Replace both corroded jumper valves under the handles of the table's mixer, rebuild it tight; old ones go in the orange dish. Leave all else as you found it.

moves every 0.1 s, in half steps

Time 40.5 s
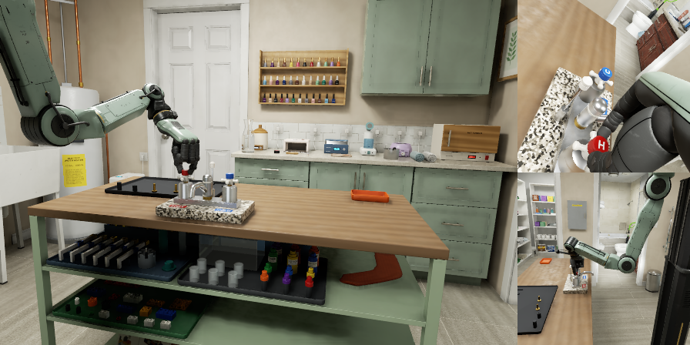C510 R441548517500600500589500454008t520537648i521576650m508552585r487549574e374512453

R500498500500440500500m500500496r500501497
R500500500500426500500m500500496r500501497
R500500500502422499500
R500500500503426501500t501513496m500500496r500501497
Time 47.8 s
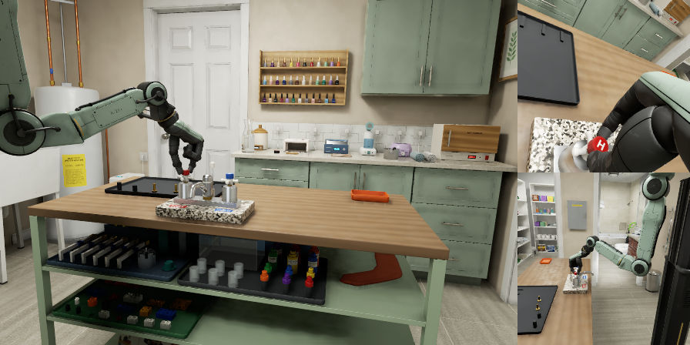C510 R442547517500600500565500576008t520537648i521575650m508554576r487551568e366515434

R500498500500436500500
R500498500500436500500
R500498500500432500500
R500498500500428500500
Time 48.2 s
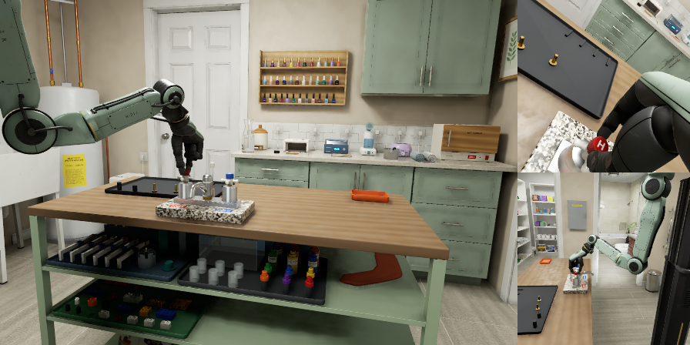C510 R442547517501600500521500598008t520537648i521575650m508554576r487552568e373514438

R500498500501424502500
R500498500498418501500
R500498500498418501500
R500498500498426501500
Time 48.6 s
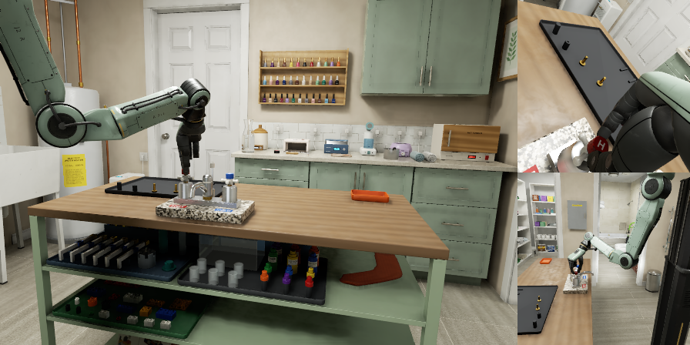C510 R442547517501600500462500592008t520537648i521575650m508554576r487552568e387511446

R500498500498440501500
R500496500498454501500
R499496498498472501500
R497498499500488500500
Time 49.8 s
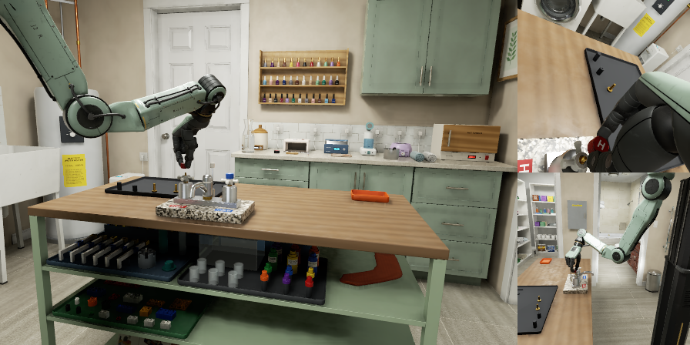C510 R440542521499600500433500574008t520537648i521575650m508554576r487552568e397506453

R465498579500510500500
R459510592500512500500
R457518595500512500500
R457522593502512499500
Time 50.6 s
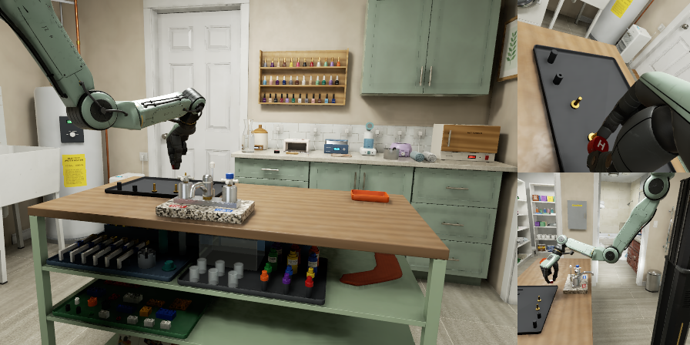C510 R421551561499600499447501585008t520537648i521575650m508554576r487552568e392502469

R459538592503514498500
R461542591503514498500
R460548586502512499500
R465552579502512499500
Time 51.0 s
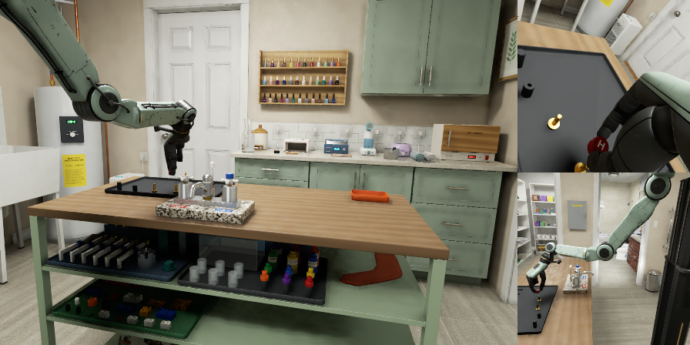C510 R413561581499600498455501589008t520537648i521575650m508554576r487552568e390497480

R471556568503512498500
R476558554504510500500
R485556534503508501500
R494550517502506499500
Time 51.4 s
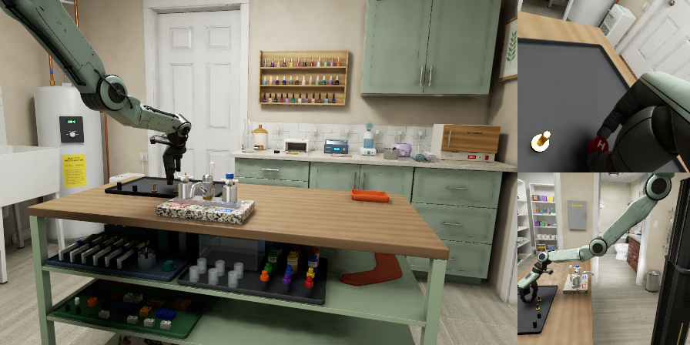C510 R408573591499600499461501592008t520537648i521575650m508554576r487552568e390490491

R499536505
R500522500
R502510499502502499500
hold
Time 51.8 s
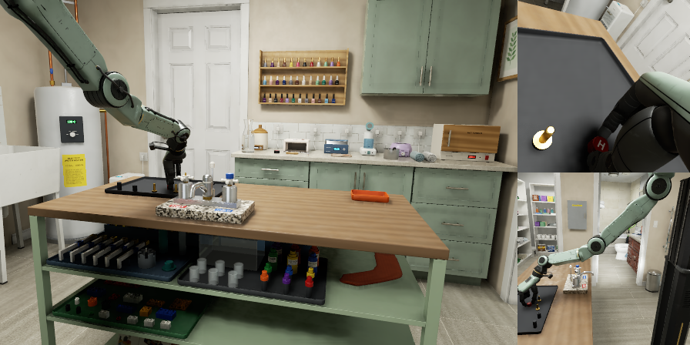C510 R408577591500600500463500593008t520537648i521575650m508554576r487552568e391488493

hold
Rt500516495
R500502500t500508498i501492498
Rt501500500i500501500
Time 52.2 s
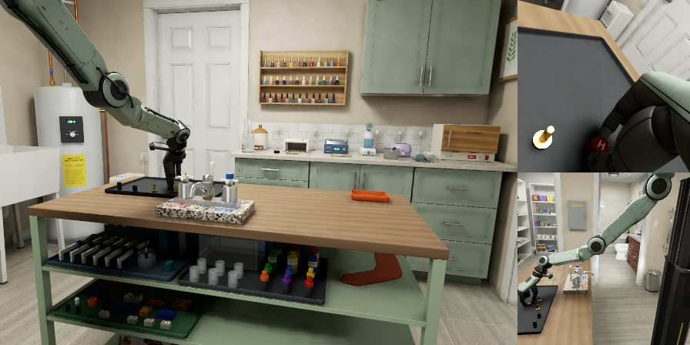C510 R408578591500600500463500593009t519537649i521576650m508554576r487552568e391488493

Rt501499500
R500498500500502500500t500499500
Ri500500499
R500498500t500499500i500501500
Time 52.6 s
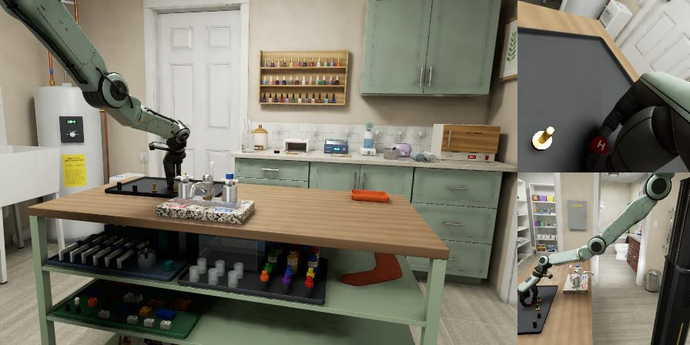C510 R408577591500600500463500593012t520535649i521578650m508554576r487552568e391488493

R500488500t500495500i499505500m500500501r500499501
R500476500t500490500i499509500m500498505r500498506
R501466495500506500500t500492500i499507500m500498509r500497508
R505458488500514500500t500496500m500498509r500498508
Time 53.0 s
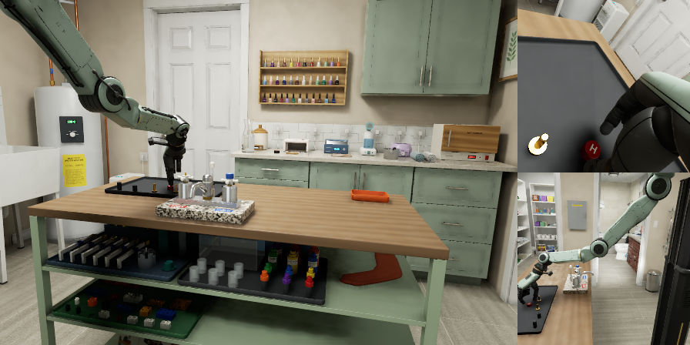C510 R408572591500600500467500594023t520527649i520586650m508552583r487549574e389491489

R507456480500520500500m500500507r500499506
R514458469500524500500m500500503r500500504
R520462456500526500500m500500503
R526464445498530501500m500501502
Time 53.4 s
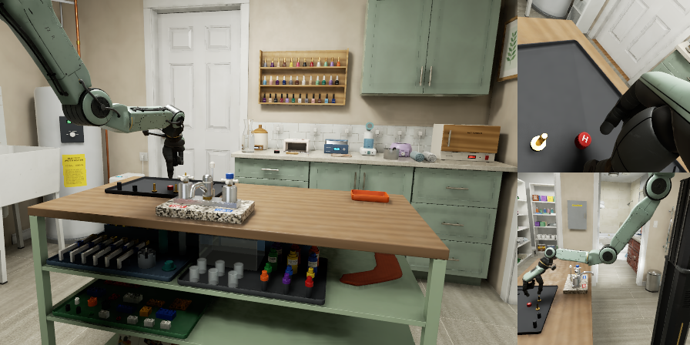C510 R412562583500600500485500599023t520526649i520586650m508552588r487548579e385500478

R530464436498534501500
R531464431498536501500
R532466428497536499500
R533468427499536498500
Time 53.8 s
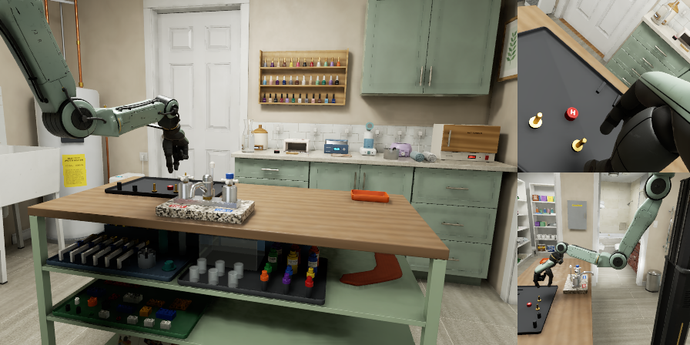C510 R419554568500600500512500599024t520526649i520586650m508553589r487548579e380508464

R533470427500536500500
R533472427498538501500
R534474429497538499500
R535476426497536499500
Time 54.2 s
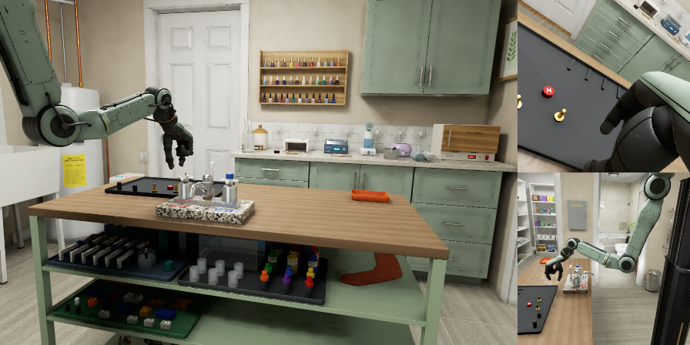C510 R425549554500600501536499593024t520526649i520586650m508553589r487548579e375512452

R535476426497536499500
R535478426497536499500
R534480424498536501500
R534482424498536501500
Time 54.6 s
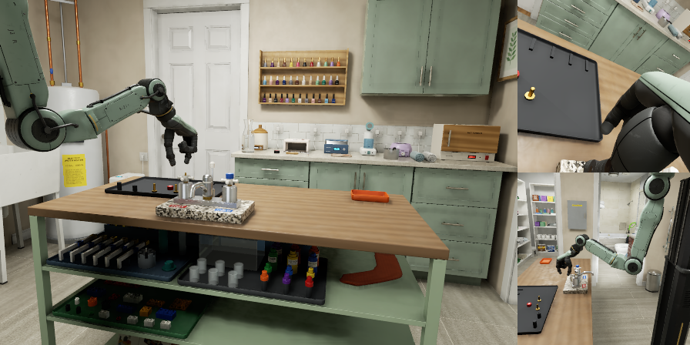C510 R433543535499600501563500578024t520526649i520586650m508553589r487548579e371514443

R535486426497538499500
R536494423497538499500
R534502424497536499500
R528524442497528499500
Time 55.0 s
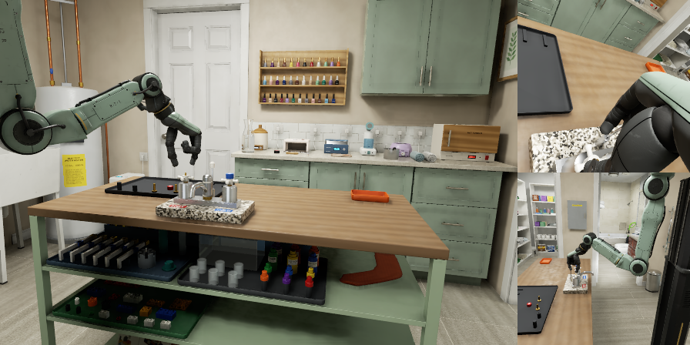C510 R440542519500600501581500558024t520526649i520586650m508553589r487548579e367515436

R515548470498518501500
R506554490
R500542500499502498500
R500524500
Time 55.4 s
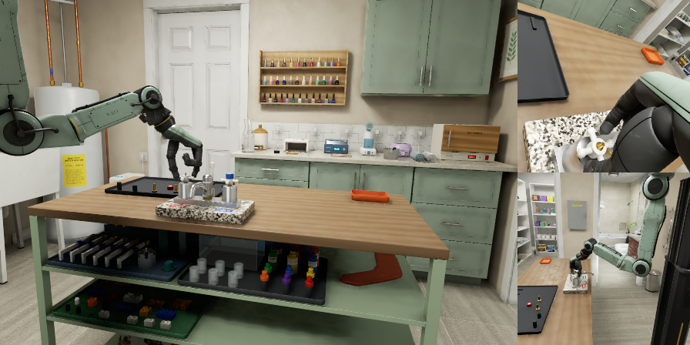C510 R441552517500600500584500554024t520526649i520586650m508553589r487548579e365515433

R500510500
hold
hold
Rt500502500i500498500
Rt500505500i501495500
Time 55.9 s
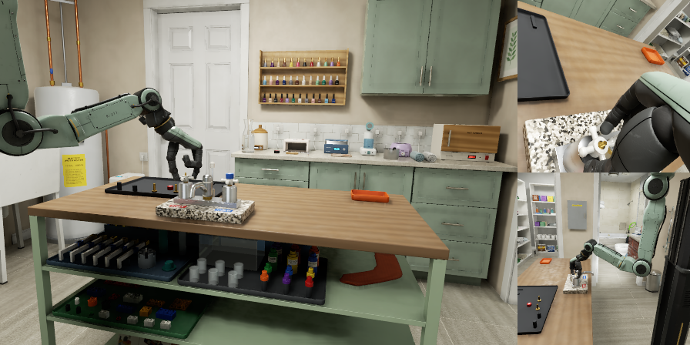C510 R442552517500600500584500554024t520526649i520586650m508553589r487548579e365515433

Rt500505500i501495500
Rt500505500i501495500
Rt500504500i500495500
Rt500504500i500495500
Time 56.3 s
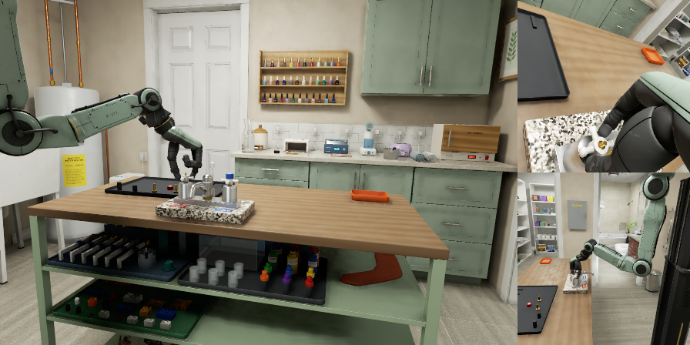C510 R442552517500600500584500554014t520533649i521580650m508553589r487548579e365515433

Rt499504500i500495500
Rt500504500i501495500
Rt500504500i501495500
Rt500501500i500498500
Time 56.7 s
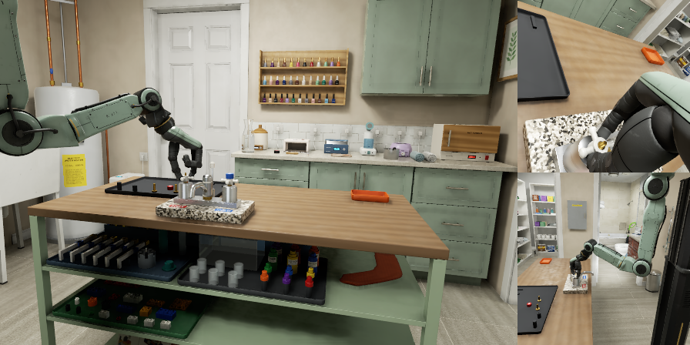C510 R442552517500600500584500554008t519537649i521575651m508553589r487548579e365515433

Rt501506498i501493498m500500499r500500499
Rt501512496i502488496m500500496r500500496
R499498498t501515495i502485495
R499488498m500500496r500500496
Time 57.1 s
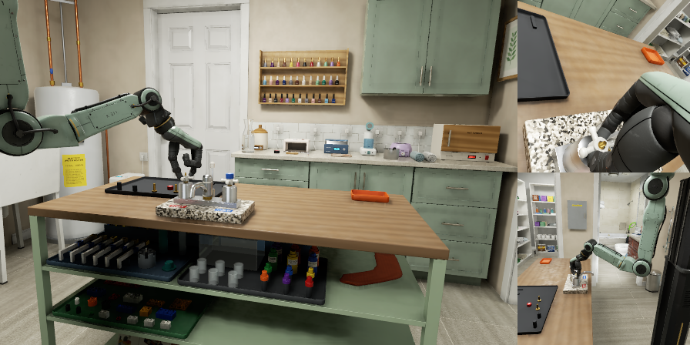C510 R442552517500600500584500554006t520538648i521574650m508553586r487548576e365515433

R500474500t501512497i502487496m500500496r500500497
R500456500t501510498i502489497m500500496r500500497
R501448509t501506499i501493498m500500496r500501497
R506458538m500500496r500501497
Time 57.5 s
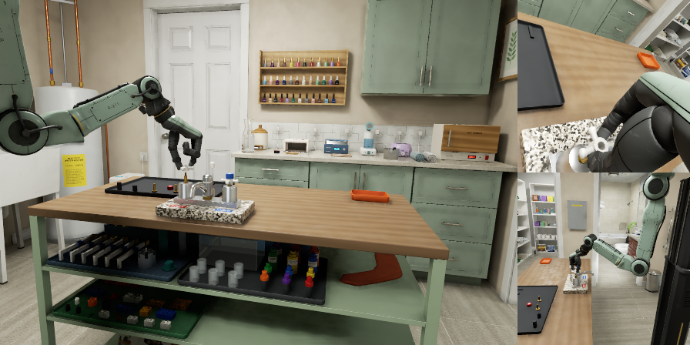C510 R442543518500600500584500554007t519537649i521573650m509553581r487549572e366515435

R511480570t501509498i501492498r500501497
R515512589t501507498i501494498m500500497r500501497
R517540595m500501498r500501498
R515556591t501509498i501492498m500501498r500502498
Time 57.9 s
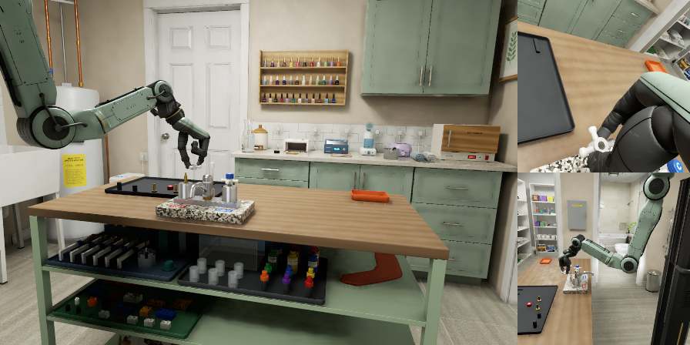C510 R445547538500600499584501554007t520537648i521574650m509554577r487550568e375513448

R513562585t501510497i501490497
R513566581t501511497i502488497
R514570578t501512497i502486496
R514574571t501514496i502485495
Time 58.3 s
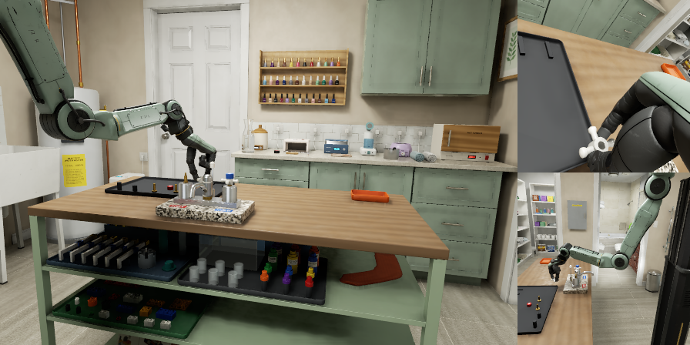C510 R448560553500600499584501554007t520538648i521574650m509554576r487552567e381509460

R511572561i502485495
R506566541t502515496
R502554522
R501540506
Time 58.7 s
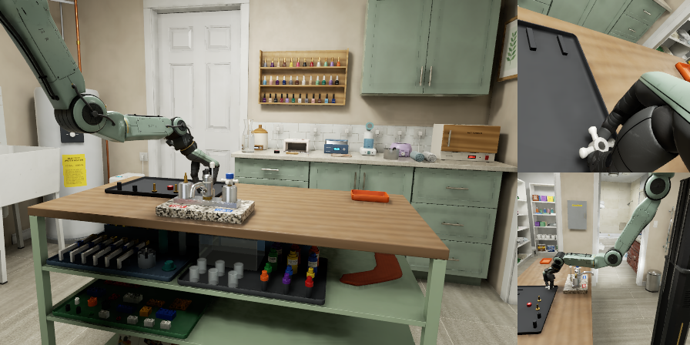C510 R449574563500600499584501554007t520538648i521573650m509554576r487552567e384505469

R500526500
R499514498t501513496i502488496m500500499
Rt501508498i501492498
Rt501506498i501494498
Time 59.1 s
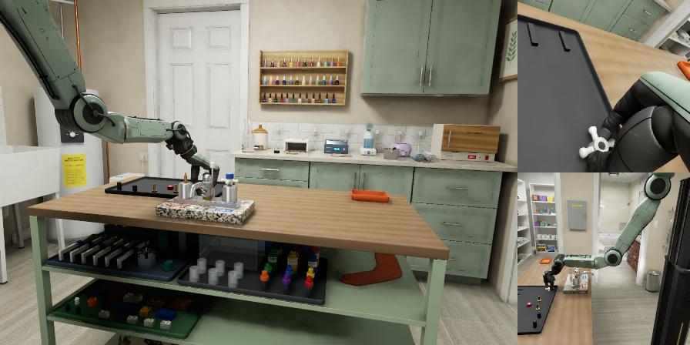C510 R449577563500600500584500554008t520537648i521574650m509554575r487552567e385504470

Rm500500501
Rt501505499i501495499
Rt500502500i500498500m500500501
Rt500500501i499500500m500500499
Rt500499500i500501500
R500500500500498500500
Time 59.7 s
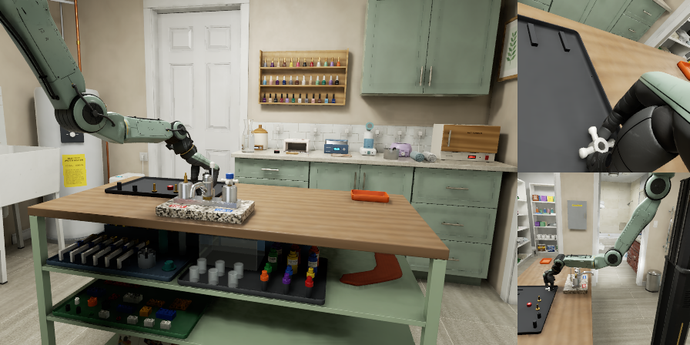C510 R449577563500600500584500554010t519536649i521575650m509554576r487552567e385504469

Ri500501500
R500498500t500497500i499503500
R500486500t500493500i499508500m500498503r500499503
R500472500t500491500i499510500m500499505r500499506
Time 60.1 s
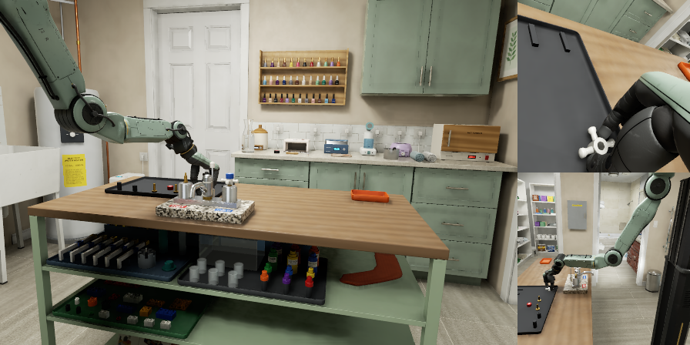C510 R449576563500600500584500555014t519533649i520579650m509554576r487552568e384505469

R501450497500494500500t500490500i499510500m499499510r500499506
R498430489498486501500t500489500i499510500m499500510r500499507
R494422471498480501500t500489500i500510500r500499506
R492422451500476500500i500508500r500498505
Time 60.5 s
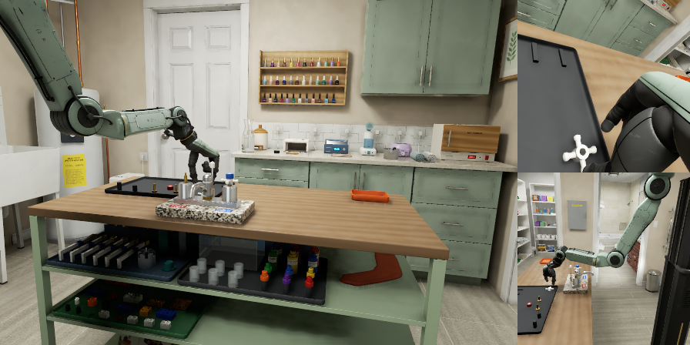C510 R449563560500600500579500562033t519520649i519592650m508552587r487550577e383507465

R491426433500474500500m500500502
R487432419500472500500
R485440409499470503500
R484448402499470503500m500500501
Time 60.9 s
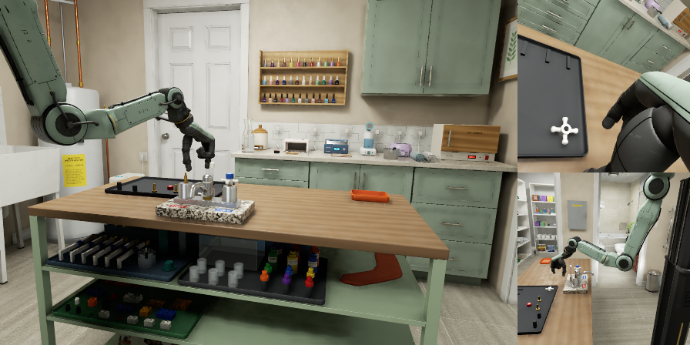C510 R446547544500600501564499577039t519516649i519597650m508552589r487548579e379511451

R484458398498472501500
R483470394498472501500
R484504407498474501500
R489546430497478502500
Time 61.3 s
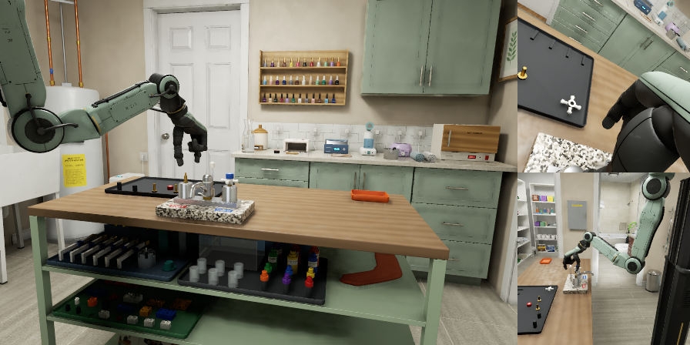C510 R442542522501600501547499588040t519516649i519597650m508552590r487548579e372514439

R494572459497486502500
R498580485
R499566498
R497544499
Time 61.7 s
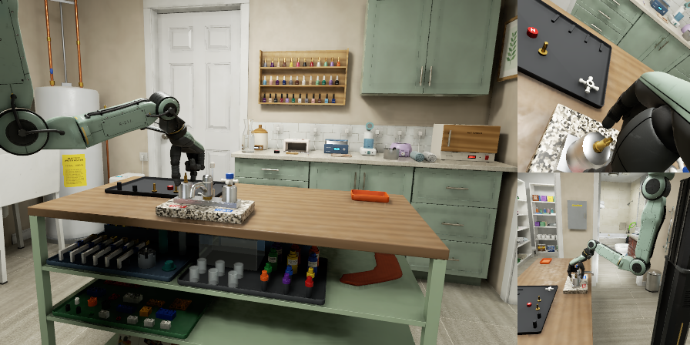C510 R442557517499600500541501591040t519516649i519597650m508552590r487548579e368515434

R500522500
hold
R500500500
hold
R500500500t500501500i500499499
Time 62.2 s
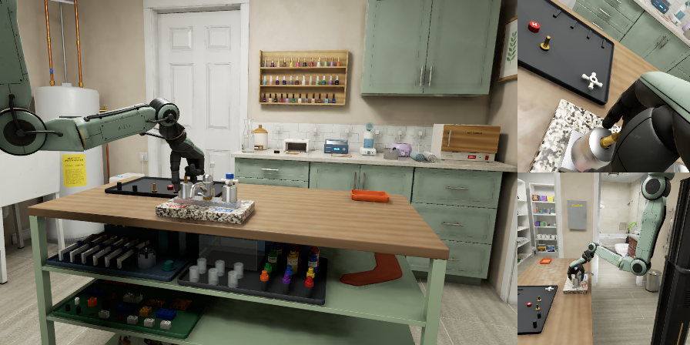C510 R441560517500600499541501591040t519516649i519597650m508552590r487548579e368515434

Rt500504500i500496499
Rt500505500i500495500
Rt500505500i500495500
Rt500504500i500495500
Rt500504500i500495500
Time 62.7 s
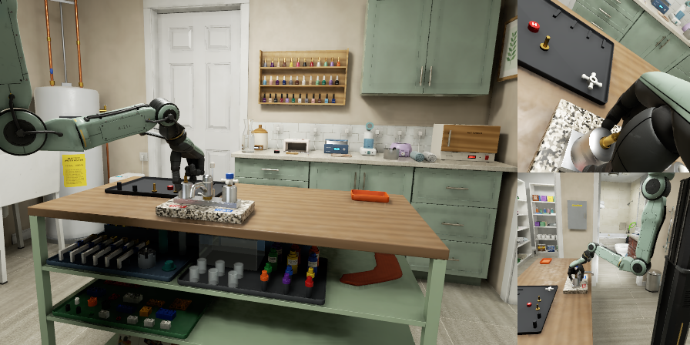C510 R442560517500600500541501591032t519521649i519591650m508552590r487548579e368515434

Rt500504500i500495500
Rt500504500i500495500
Rt500501500i500499500
Rt501508499i501492499m500500498r500500499
Rt501515497i502485497m500500496r500500496
Rt502519496i503481496
